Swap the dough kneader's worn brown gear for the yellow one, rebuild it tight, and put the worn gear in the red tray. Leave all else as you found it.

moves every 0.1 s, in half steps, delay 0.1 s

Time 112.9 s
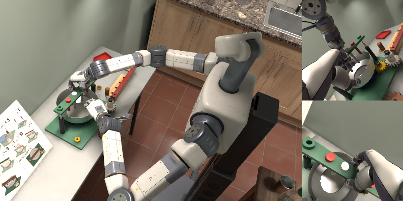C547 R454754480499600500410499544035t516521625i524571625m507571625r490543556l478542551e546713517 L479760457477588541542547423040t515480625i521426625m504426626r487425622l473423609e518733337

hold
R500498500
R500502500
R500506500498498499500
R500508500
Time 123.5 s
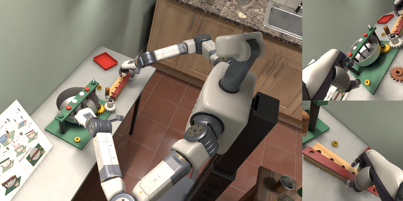C547 R511786549496600502408496538026t515518624i515575625m506544574r490540567l478539560e613718564 L471756435486597522554526420027t515482624i515424625m506457574r490460566l479461560e517717327

hold
hold
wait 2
R499500497
hold
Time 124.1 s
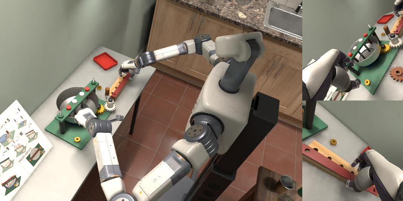C547 R511787550496600502408496538026t515518624i515575625m506544574r490540567l478539560e613718564 L471756435486597522554526420027t515482624i515424625m506457574r490460566l479461560e517717327

hold
hold
R500516500500498500500t500501500
R500530500t500506499i500495499m500500499r500500499l500500499
R500534500t500503500i500497500m500499500
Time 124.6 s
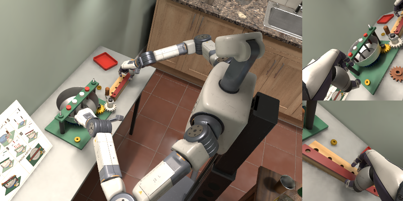C547 R511789550496600502407496538026t515519624i515575625m506544574r490540567l478539560e612720564 L471756435486597522554526420027t515482624i515424625m506457574r490460566l479461560e517717327

R499524502t500507499i500494499m500500499r500500499
Rt500499500i500501500m500500501l501500500
R500504500t500506499i500494499m500500499l501500500
Rt500497501i500502501m500500501
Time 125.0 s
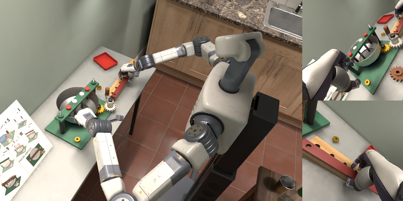C547 R511793550496600502407495538019t515523624i515571625m506543574r490540566l479539559e612721563 L471756435486597522554526420027t515482624i515424625m506457574r490460566l479461560e517717327

Rt500503501i500498501
Rt500502501i500497501
Rt500505500i500496500
Rt500506500i500495500
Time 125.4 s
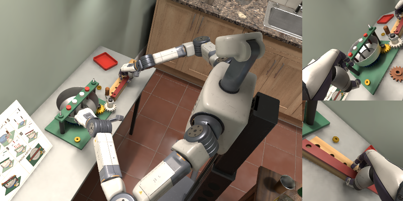C547 R511792550496600502407495538015t515526625i515569626m506543574r490540566l479539559e612721563 L471756435486597522554526420027t515482624i515424625m506457574r490460566l479461560e517717327

Rt500501500i500494500
Ri500494500
Ri501492499
Rt500506498i501493498
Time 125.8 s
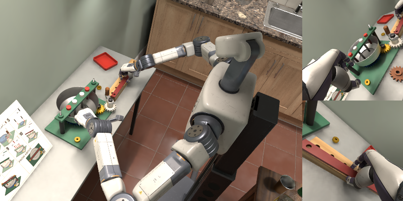C547 R511792550495600502407495538013t515527625i515566626m506543574r490540566l479539559e612721563 L471756435486597522554526420027t515482624i515424625m506457574r490460566l479461560e517717327

R503504499t501513497i502487496m500500498r500500498l500500499
Rt502520494i503482494m500500497r500500497l500500497
R503492499i503481494m500500497
R503470499m500500497r500500497l501501497
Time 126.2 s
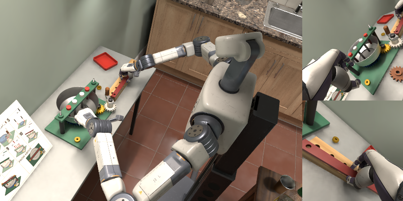C547 R511792550496600502407496538010t515529624i516565626m506543572r490540563l479539557e612721563 L471756435486597522554526420027t515482624i515424625m506457574r490460566l479461560e517717327

R508446486m500500497r500500497
R523430466m500500497l501501498
R536424444m500500497r500500497l500500498
R542426431e518474509
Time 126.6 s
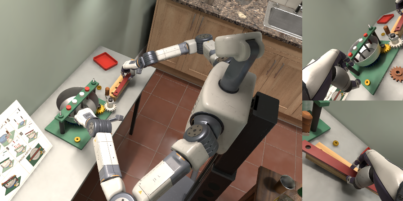C547 R515780543496600502407495538010t515529624i516564626m506543568r490540560l479540554e616717565 L471756435486597522554526420027t515482624i515424625m506457574r490460566l479461560e517717327

R539430421498502499500m500500497r500501497l500500498e506480507
R534434417e492488503
R526434411500502500500m500500497l500501498
R517434407m500501498r500501499
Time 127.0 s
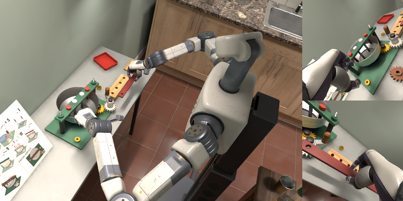C547 R522766527496600502408495539010t515529624i515564626m507544565r490541557l479540552e615714566 L471756435486597522554526420027t515482624i515424625m506457574r490460566l479461560e517717327

R504434406
R491434407499502497500
R475436409m500501499r499501499l500501500e391510470
R459438412500502500500e380504461
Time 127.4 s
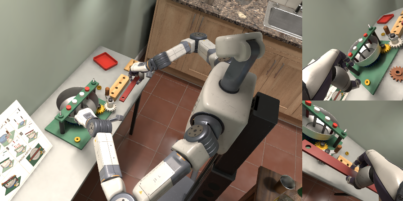C547 R521753508496600502408496540010t515529624i515564626m507545563r490542557l478541551e598717562 L471756435486597521554526420027t515482624i515424625m506457574r490460566l479461560e517717327

R443442418500502500500e377498452
R432448424e382494445
R421456435e394488441
R411462444500502500500e404484439
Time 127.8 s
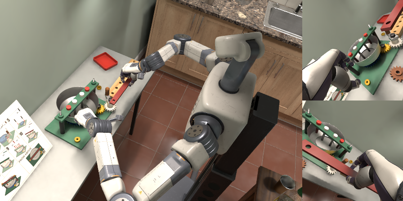C547 R508743493496600502409496541011t515529624i515564626m507545563r490543556l478542551e575716551 L471756435486597521554526420027t515482624i515424625m506457574r490460566l479461560e517718327

R403468451e416482437
R396476457e426480439
R393484465e435480438
R392492473499502502500e443484440
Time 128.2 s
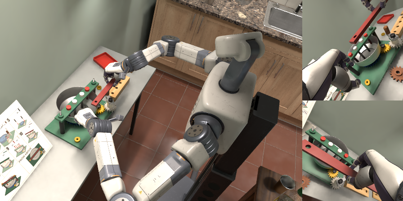C547 R487738484497600502409497542011t515529624i515564626m507545563r490543556l478542551e559712538 L471756435486597521554526420027t515482624i515424625m506457574r490460566l479461560e517717327

R389502480e449486440
R389512485501502503500e452488437
R396526490501502503500e461494438
R401542494e467502439
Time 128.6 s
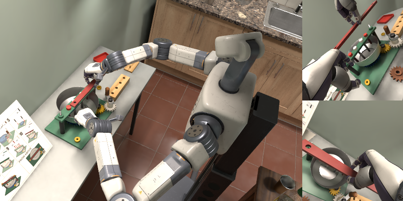C547 R465740480497600502410497543011t516529624i515564626m507545563r490543556l478542551e549709525 L471756435486597521554526420027t515482624i515424625m506457574r490460566l479461560e517717327

R421558498e477512450
R452566502e490520468
R481550503
R496526505
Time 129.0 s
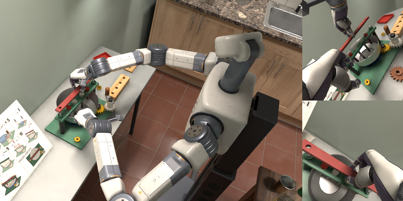C547 R454751480497600502410496543011t515529624i515564626m507545563r490543556l478542551e545712517 L471756435486597522554526420027t515482624i515424625m506457574r490460566l479461560e517717327

R501506503499502502500
hold
hold
R502504501
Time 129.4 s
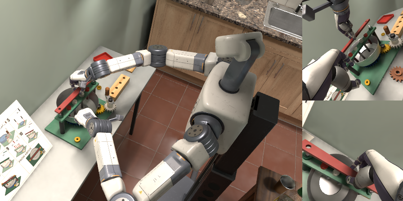C547 R454752480496600502410496544011t515529624i515564626m507545563r490543556l478542551e545713517 L471756435486597522554526420027t515482624i515424625m506457574r490460566l479461560e517717327

R504506502
R504508502
R504506502499502502500
R502508501
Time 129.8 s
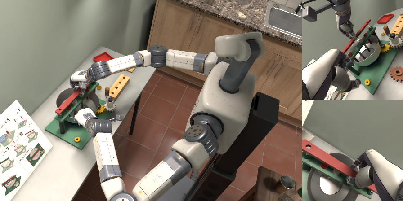C547 R454754480496600502411495545011t515529624i515564626m507545563r490543556l478542551e546714518 L471756435486597522554526420027t515482624i515424625m506457574r490460566l479461560e517717327

R501510498
R501512498
R501512498
hold
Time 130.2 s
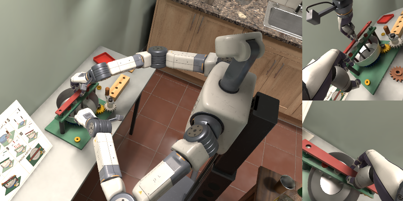C547 R454756480496600502411495545011t515529624i515564626m507545563r490543556l478542551e546715518 L471756435486597522554526420027t515482624i515424625m506457574r490460566l479461560e517717327

R500502500
hold
hold
R502504501
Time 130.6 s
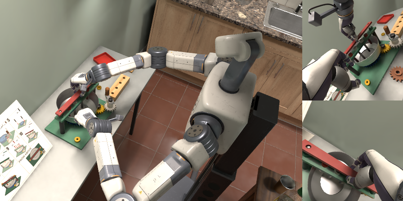C547 R454757480496600502411495545011t515529624i515564626m507545563r490543556l478542551e546715517 L471756435486597522554526420027t515482624i515424625m506457574r490460566l479461560e517717327

R502510501
R500514500
R500512500
R500514500
